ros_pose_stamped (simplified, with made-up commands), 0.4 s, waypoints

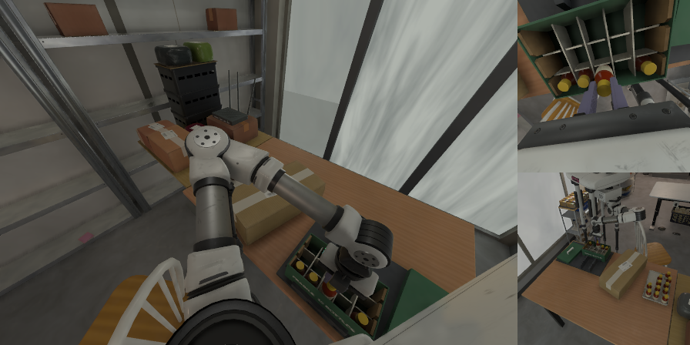R 320 -270 143, 0 0 -100, -89 -45 0, 24. Base. Head -21 41. Camera 249 -30 668, 70 -26 -66, -35 -94 0
pose: {position: {x: 0.3198, y: -0.2696, z: 0.1430}, orientation: {x: -0.852, y: 0.524, z: 0.000, w: 0.001}}
gripper: {position: 0.0237}
base: {forward: 0.0000, left: 0.0000, turn_left: 0.000}
head: {pan: -0.359, tilt: 0.722}

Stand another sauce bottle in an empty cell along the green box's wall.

pose: {position: {x: 0.3197, y: -0.2695, z: 0.0978}, orientation: {x: -0.852, y: 0.524, z: -0.001, w: 0.000}}
gripper: {position: 0.0199}
base: {forward: -0.0002, left: 0.0001, turn_left: 0.000}
head: {pan: -0.356, tilt: 0.722}
